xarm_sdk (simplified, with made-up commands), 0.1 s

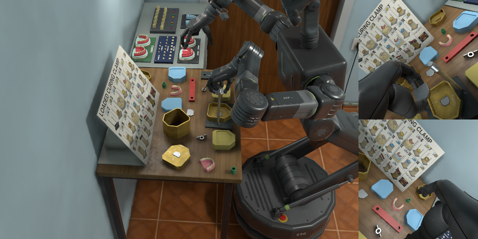R 432 -217 252, 0 0 -100, 100 0 0, 96, tips 15 -10 123, 24 102 126, 6 104 126, -10 40 66, -21 39 60. L 375 -30 149, 2 3 -100, -95 32 -1, 27, tips 15 -26 124, 24 -68 125, 7 -68 125, -10 -42 56, -22 -42 51. Base. Camera 698 1188 1219, -9 -71 -70, -99 15 -3
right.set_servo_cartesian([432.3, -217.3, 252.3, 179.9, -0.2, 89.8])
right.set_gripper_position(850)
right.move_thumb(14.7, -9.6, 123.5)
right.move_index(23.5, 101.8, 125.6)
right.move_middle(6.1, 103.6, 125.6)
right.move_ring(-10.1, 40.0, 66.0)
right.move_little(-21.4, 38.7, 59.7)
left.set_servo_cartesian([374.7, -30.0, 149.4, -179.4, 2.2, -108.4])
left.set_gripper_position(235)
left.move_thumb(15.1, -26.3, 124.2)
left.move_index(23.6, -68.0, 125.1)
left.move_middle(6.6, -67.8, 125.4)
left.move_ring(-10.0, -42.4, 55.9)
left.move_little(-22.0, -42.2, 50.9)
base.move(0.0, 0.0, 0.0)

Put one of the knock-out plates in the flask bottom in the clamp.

right.set_servo_cartesian([431.3, -217.4, 251.2, 180.0, -0.2, 89.8])
right.move_thumb(14.6, -10.0, 124.3)
right.move_index(23.7, 103.3, 125.6)
right.move_middle(6.1, 103.7, 125.6)
right.move_ring(-10.2, 39.9, 65.9)
right.move_little(-20.6, 38.9, 59.1)
left.set_servo_cartesian([371.1, -31.6, 86.5, -179.5, 2.3, -108.0])
left.set_gripper_position(104)
left.move_thumb(16.1, -36.7, 121.5)
left.move_index(23.0, -62.7, 124.3)
left.move_middle(6.3, -62.7, 123.9)
left.move_ring(-10.4, -41.9, 56.5)
left.move_little(-21.6, -42.2, 50.8)
base.move(-0.1, 0.0, 0.0)
